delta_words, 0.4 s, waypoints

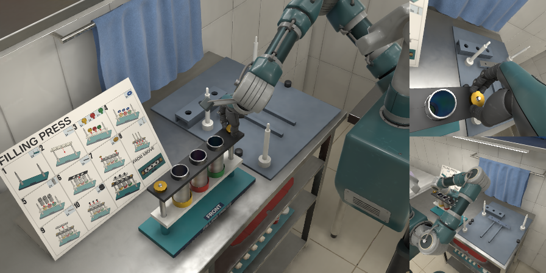R 56 834 923, -1 100 0, -25 -1 97, 21, tips 11 31 123, 25 63 125, 7 70 125, -10 42 56, -22 42 51. Base. Camera 1036, -1 68 73, 100 1 0

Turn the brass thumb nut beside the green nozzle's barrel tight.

R right 1 up 1 cw 8 close 14t511535484i497484494m498478490r500501499l501499501 B500500499
